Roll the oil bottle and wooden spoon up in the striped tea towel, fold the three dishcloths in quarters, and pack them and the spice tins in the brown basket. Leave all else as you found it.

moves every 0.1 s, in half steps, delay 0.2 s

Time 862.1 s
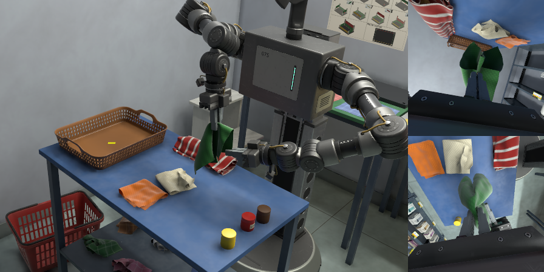C528 R522674592510599490566501575010e497597659 L532695591415524547452500413002e646649546

R495476504497500496500 L520486493497502496500
R494478508496500495500 L517484493497500494500e516470500
R476478519494498494500 L515472492492500485500
R458480532491498491500 L514458491486500475500
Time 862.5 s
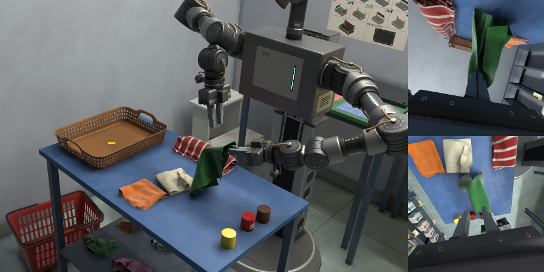C528 R521670593512599489566500575028e495596660 L535692589416527547451500413002e650647546

R450478539491498488500 L514450491485500469500
R450480541491498488500 L513450493485498469500
R451480540491498491500 L514450491485498469500
R453480536491498491500 L516450491485500469500
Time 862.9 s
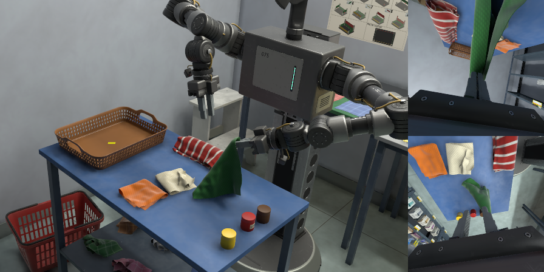C528 R512666599519597483565501576028e484595670 L538684587422545544452501413002e652633546

R453480536491496491500e453502566 L516452491485500469500e476408519
R452484538491496488500e455506567 L514452491484498466500
R460500533490496485500 L506454497484498466500
R465518527489496483500 L502456501482498465500
